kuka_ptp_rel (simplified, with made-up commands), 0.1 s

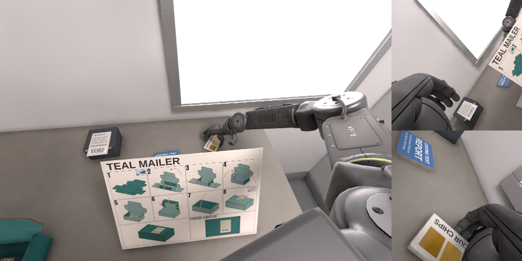R joints 70 55 -111 76 118 -15 -41, 541 -306 12, 2 1 -100, 79 61 2, 50, tips 13 9 104, 18 71 105, 3 72 105, -11 73 102, -23 68 92. L joints 85 107 -78 135 115 -45 -24, 370 293 343, 18 -19 -97, -69 68 -26, 62, tips 13 -2 105, 18 -76 105, 3 -77 105, -11 -77 102, -23 -78 91. Torso joints 842. Base. Camera 123 -31 659, 60 -27 -75, -41 -91 0

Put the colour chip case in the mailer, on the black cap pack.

R: PTP_REL {A1 0.29, A2 0.07, A3 -0.28, A4 0.25, A5 -0.20, A6 0.06, A7 0.35}
R: GRIP(35.5)
L: GRIP(62.0)
